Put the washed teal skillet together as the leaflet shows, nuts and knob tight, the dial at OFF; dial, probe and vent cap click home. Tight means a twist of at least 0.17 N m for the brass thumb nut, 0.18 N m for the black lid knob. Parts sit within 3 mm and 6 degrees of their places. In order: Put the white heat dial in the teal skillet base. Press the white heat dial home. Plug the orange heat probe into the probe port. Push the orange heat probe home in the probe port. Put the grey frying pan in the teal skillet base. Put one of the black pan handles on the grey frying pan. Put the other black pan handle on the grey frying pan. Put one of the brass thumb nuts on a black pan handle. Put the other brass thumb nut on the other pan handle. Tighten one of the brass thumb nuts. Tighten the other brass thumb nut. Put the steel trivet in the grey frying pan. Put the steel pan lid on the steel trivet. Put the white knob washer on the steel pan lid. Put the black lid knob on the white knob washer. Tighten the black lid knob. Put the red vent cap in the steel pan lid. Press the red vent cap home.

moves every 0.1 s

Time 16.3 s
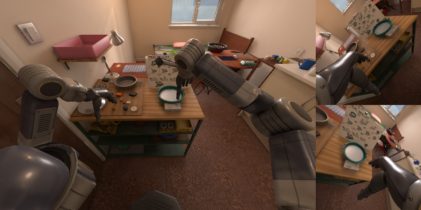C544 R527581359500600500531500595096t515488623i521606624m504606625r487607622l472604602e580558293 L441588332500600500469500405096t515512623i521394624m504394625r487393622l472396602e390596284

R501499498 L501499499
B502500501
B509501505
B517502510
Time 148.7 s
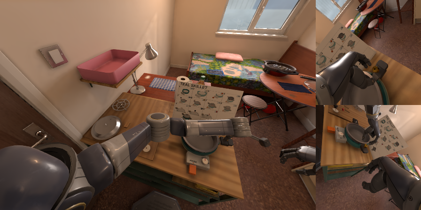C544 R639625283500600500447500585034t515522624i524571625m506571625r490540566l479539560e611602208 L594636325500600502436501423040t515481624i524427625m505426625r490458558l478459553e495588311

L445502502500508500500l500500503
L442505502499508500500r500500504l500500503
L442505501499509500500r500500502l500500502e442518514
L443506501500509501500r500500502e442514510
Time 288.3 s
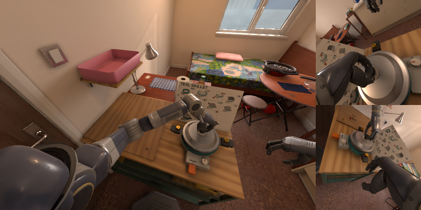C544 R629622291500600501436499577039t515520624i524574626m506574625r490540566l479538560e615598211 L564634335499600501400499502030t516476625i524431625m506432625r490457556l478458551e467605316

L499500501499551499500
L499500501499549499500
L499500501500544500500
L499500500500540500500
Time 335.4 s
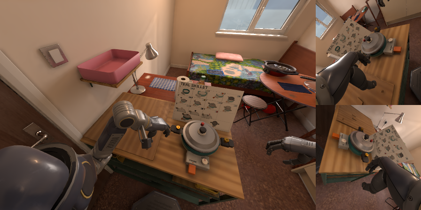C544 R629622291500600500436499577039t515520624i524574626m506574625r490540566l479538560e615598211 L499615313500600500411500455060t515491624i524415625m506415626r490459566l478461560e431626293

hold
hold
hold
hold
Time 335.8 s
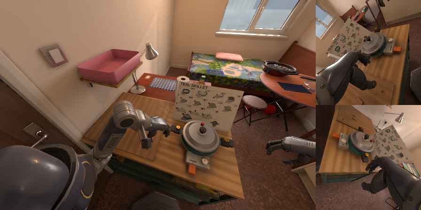C544 R629622291500600501436499577039t515520624i524574626m506574625r490540566l479538560e615598211 L499615313500600500411500455060t515491624i524415625m506415626r490459566l478461560e431626293

hold
hold
hold
hold
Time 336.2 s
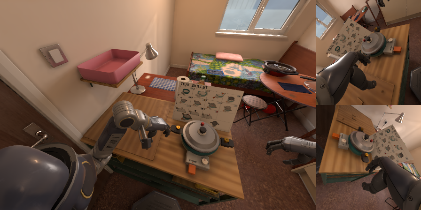C544 R629622291500600501436499577039t515520624i524574626m506574625r490540566l479538560e615598211 L499615313500600500411500455060t515491624i524415625m506415626r490459566l478461560e431626293

done
